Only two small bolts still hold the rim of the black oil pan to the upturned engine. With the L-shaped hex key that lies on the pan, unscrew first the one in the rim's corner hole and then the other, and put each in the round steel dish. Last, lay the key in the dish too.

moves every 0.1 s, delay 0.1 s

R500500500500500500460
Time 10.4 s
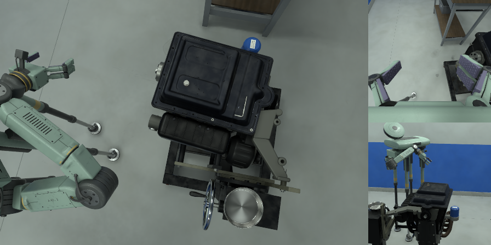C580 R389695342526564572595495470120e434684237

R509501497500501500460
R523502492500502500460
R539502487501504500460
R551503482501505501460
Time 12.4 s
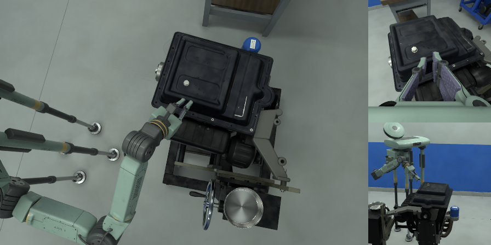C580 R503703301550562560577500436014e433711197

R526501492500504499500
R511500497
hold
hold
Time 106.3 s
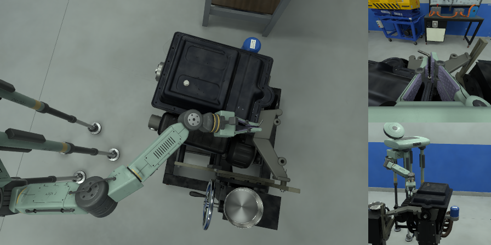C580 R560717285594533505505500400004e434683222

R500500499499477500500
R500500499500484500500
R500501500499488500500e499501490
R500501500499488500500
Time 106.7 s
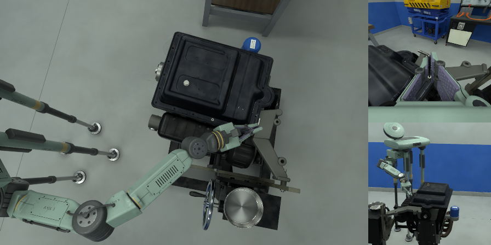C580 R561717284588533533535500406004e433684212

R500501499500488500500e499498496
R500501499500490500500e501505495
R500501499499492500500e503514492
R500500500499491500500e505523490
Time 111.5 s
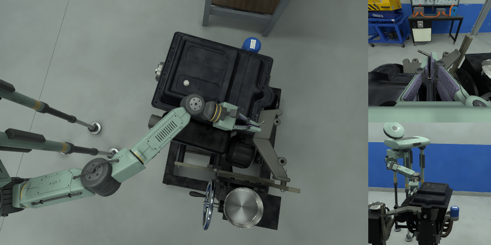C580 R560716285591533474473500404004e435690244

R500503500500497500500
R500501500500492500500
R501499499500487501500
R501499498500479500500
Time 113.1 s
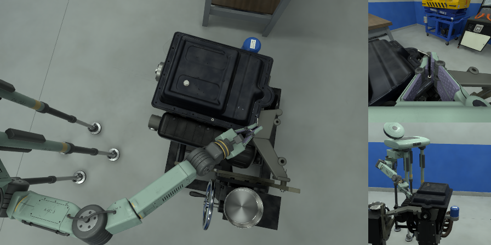C580 R561717284580534549553500415004e433687209

R500499500500490500500
R500499500501490499500
R500499500501491499500
R501498500501489499500
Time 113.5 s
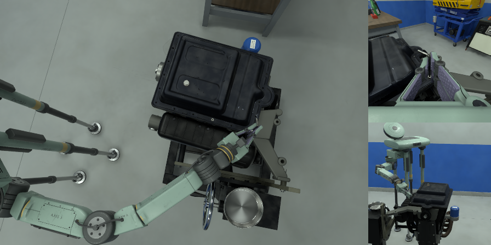C580 R561717284573534560564500423004e435700207

R501498500501487500500
R500497500501490499500
R500495501
R500493501500503499500
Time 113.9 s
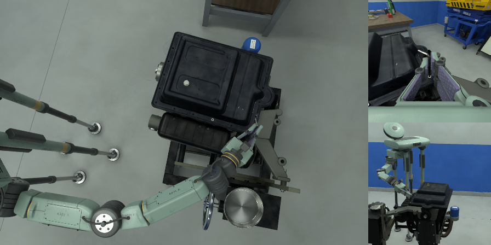C580 R561716284564533569573500432004e437707211

R500496501500509500500
R500499500500512500500
R499500500500513500500e495473490
R499500501499513500500
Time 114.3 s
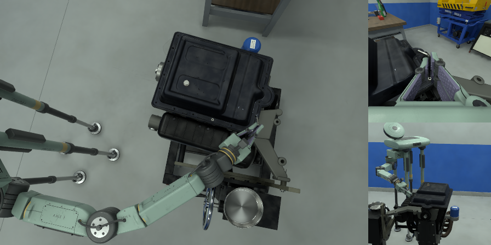C580 R561715284574533559562500421004e435699207

R499500502500513501500
R500501501500512501500e491450521
R500501500500510500500e491457526
R500501499500508501500e492468524
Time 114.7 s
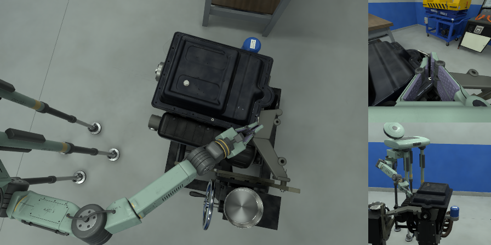C580 R561715285583532545548499412004e432680214

R499502500500507502500
R499500499500507501500
R501499498501508500500e504513492
R501498499501508500500
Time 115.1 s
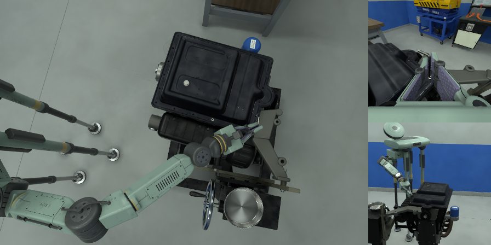C580 R560715284587534537539500408004e431679215

R501499500500507499500
R500499501500507499500
R500500500500507500500
R500500501500507500500
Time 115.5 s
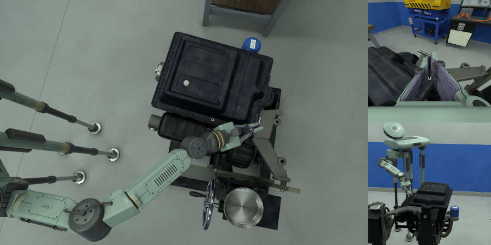C580 R560715285590533527529500404004e432681216

R500500501500507500500
R499500501500507500500
R500500500500508500500
R500500500500508500500
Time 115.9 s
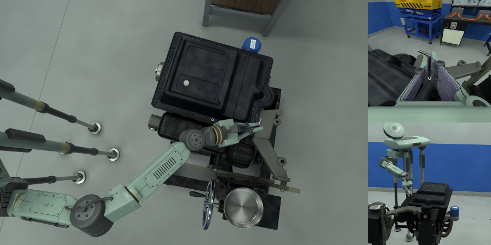C580 R560715285593533518519500402004e433681219

R500500501500507500500
R500500501500510500500
R501500501500523500500
R500501503500532500500
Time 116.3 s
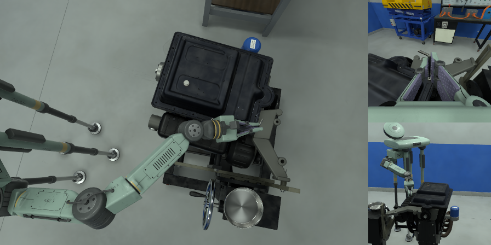C580 R561715285594533500500500400004e434683227

R498501504500527500500
R498500501499515500500
R500499498500506500500
hold
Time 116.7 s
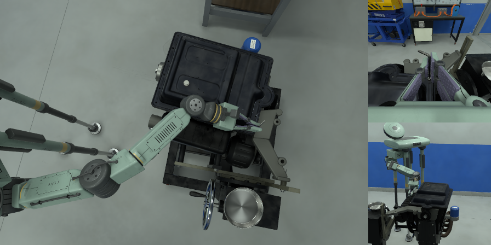C580 R560715285591533475473500404004e434689244

R500500501
R500500500
hold
R500502499
R500504500
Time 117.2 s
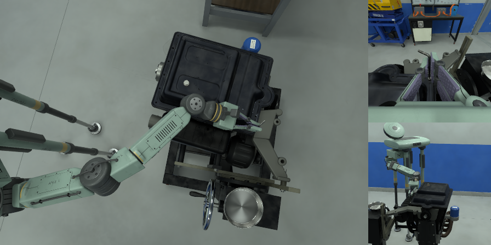C580 R560715286591533475473500404004e434689244

R500504500
R500504500
R500503500
R500503500500498500500
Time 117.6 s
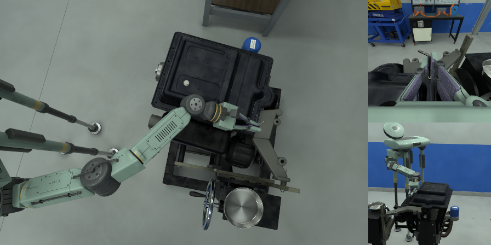C580 R560716285591533475473500404004e435690244

R500503500500493500500
R501501499500487500500
R501499498500480500500
R501499498499475500500
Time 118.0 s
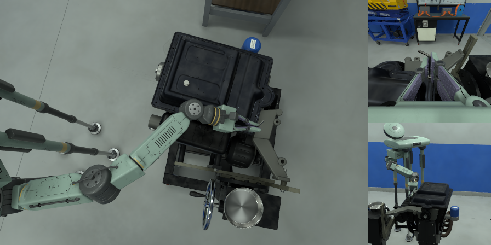C580 R560717285593533487486500401004e435686232

R501500498499471500500
R501500499499471500500
R500500499500477500500e498503470
R500500500500485500500
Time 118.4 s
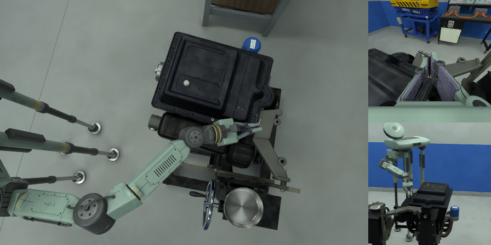C580 R560717284591534525527500404004e433684214

R500500500499488500500
R500500500499488500500e499499495
R500501500500489500500
R500500500500490500500
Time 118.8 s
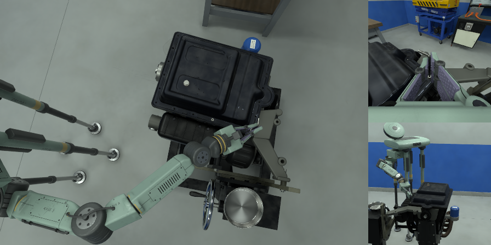C580 R561717284584534541544500410004e433684211

R501500500500490500500
R501499501500490500500e506532488
R500499500501490499500
R501499500500490499500
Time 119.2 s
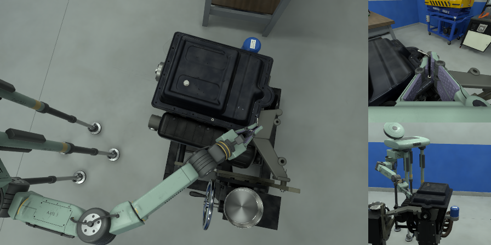C580 R561717284578535553556500417004e434695207

R501498500501489499500
R501498500501487499500
R501499499501487499500
R500497500501491499500
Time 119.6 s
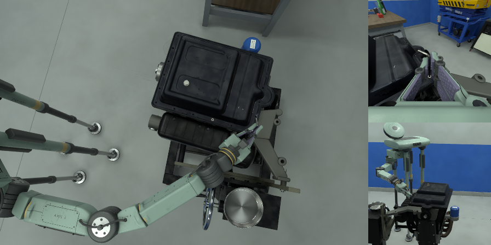C580 R561717284567534566570500428004e437707211

R500494500500498499500
R500493501500505499500
R500496501500511500500
R500500501500513500500
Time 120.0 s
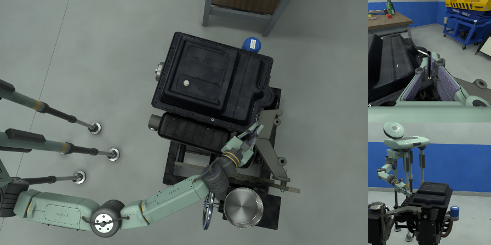C580 R561715284568533566570500428004e436704209

R499500501500513500500e496473492
R499500501500513500500
R499500501500513500500
R499499500500512501500
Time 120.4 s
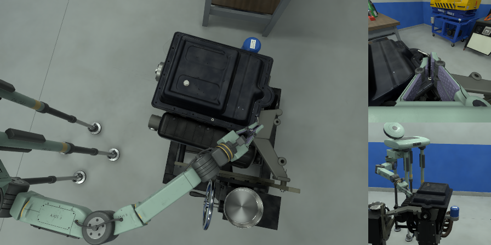C580 R561715284579533551555500416004e434689208

R499499499500511501500e493465519
R500500498500510501500
R500502500500510501500e499495507
R501500501500510500500
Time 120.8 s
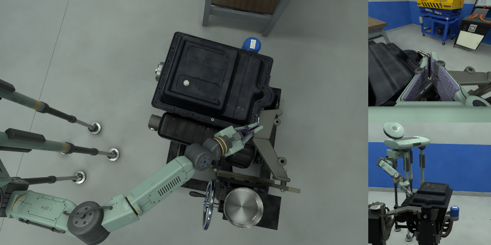C580 R560715284586534539541499409004e432680214

R500499502500510500500
R500500500501511500500
R500500500501510500500
R500500500500510500500
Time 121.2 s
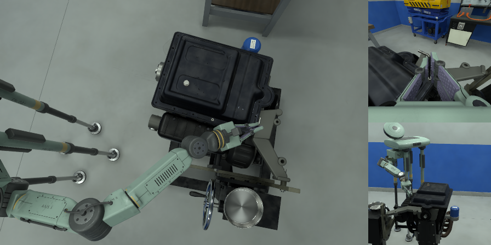C580 R560715284591534526527500404004e433681216

R500500501500510500500
R500500501500510500500
R500500500500512500500
R501500501500523500500
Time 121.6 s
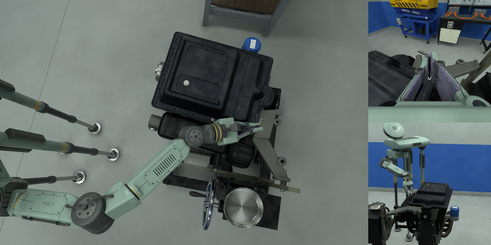C580 R560714285593534512513500401004e434682222

R501501503500533500500
R498501504499528500500
R497500502499517500500
hold
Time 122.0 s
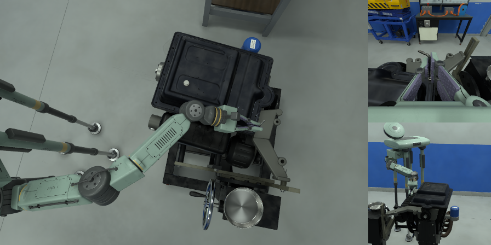C580 R560715285591534477476500403004e434689243

R500500500500502500500
hold
hold
R500502500
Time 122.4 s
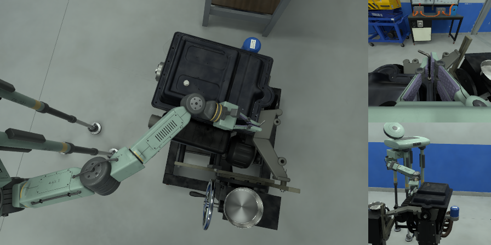C580 R560715285591534474473500404004e434689245

R500504500
R500505500
R500504500
R500503500501499500500
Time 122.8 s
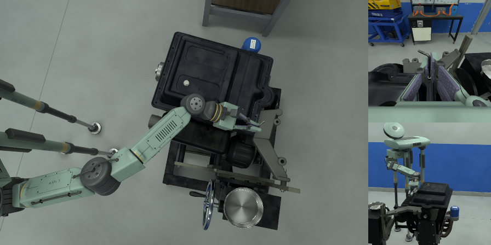C580 R560716285591534474473500404004e435690245

R500503500500498500500
R501501500500493500500e500491485
R501500499500488500500
R501500498500481500500
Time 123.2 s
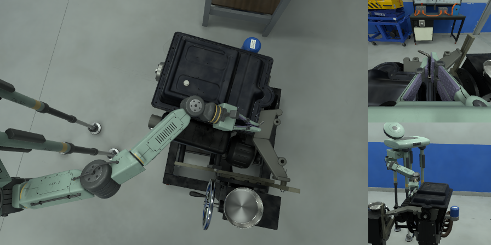C580 R560717285592534481479500402004e435687238

R501500498500475500500
R501501498500471500500
R501500499500471500500e498503453
R500500499499477499500
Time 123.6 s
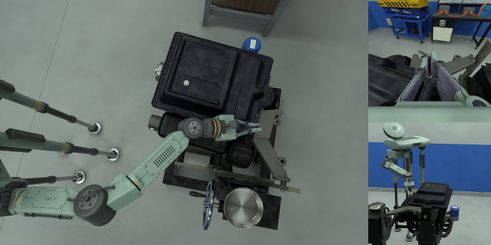C580 R560717285593534516517501401004e433684217

R500500500499484499500
R500500501499488500500
R501500500500489500500
R500501500500489500500e499499496
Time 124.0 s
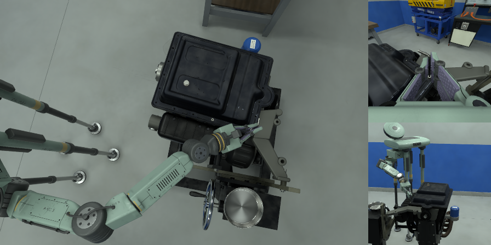C580 R560717284586534537539500408004e433683212

R500500500500490500500
R501500500500491500500
R501500501500490500500e506532488
R501499501500489500500
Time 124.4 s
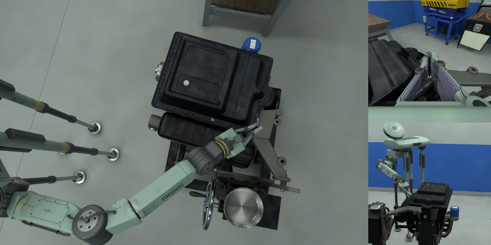C580 R561717284580534549552500415004e434690208

R501499501500489499500
R501499500501489499500
R501499500501488499500
R501499500501486499500
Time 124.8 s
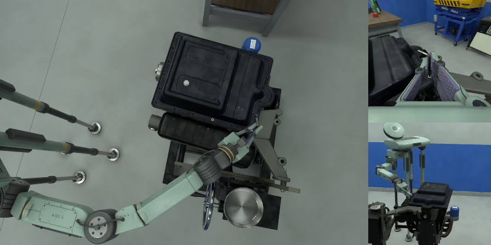C580 R561717284571535561565500424004e436704209

R500497500501491499500
R500494500
R500493501500504499500
R500497501499510500500
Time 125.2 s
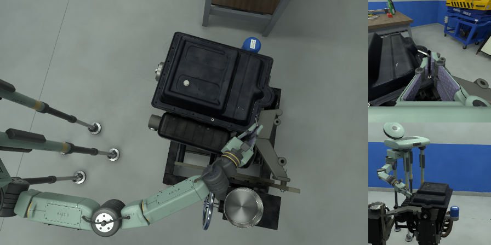C580 R561715284565534568573500431004e437706211

R500499501500513500500e495481485
R499499501500514500500
R499500502500513500500
R499500500500513500500
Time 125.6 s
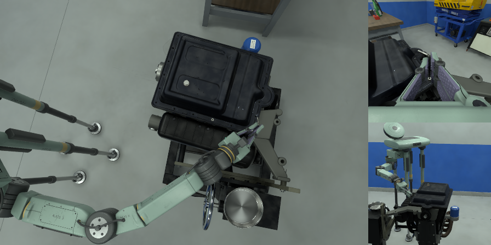C580 R561715284576533555559499419004e434694207

R499500500500512501500e492456517
R500499499500511501500
R500501499500511501500
R500500500501510501500
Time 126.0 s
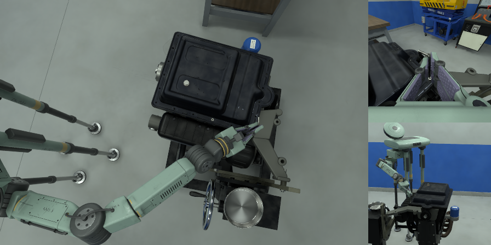C580 R561715284584534542545499411004e431679214

R500500501501510500500
R500500500500511500500
R500500501500511500500
R500499501500510500500
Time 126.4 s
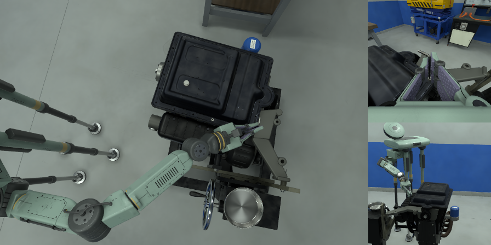C580 R560715285590534528530499405004e432681216

R500500501500510500500
R500500500500510500500
R500500500500510500500
R500500501500514500500
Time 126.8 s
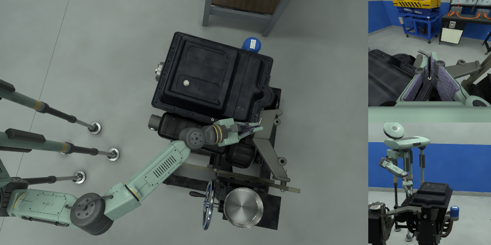C580 R560715285593534515516500401004e433681221

R501500502500526500500e505516542
R500500503500532500500
R498501503500525500500
R498500501500515499500
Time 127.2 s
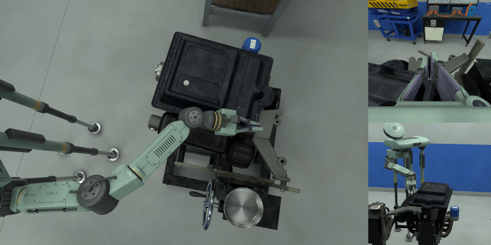C580 R561714285592534482481500402004e435688240

hold
R500501500
hold
R500500500
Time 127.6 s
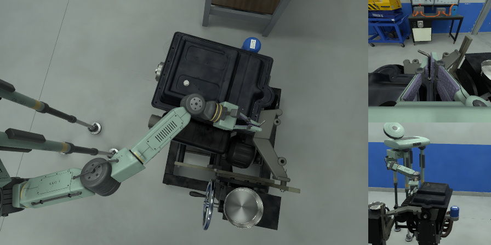C580 R560715286591533475473500404004e435690244

hold
R500502500
R500504500500501501500
R500505500
R500504501500500500500
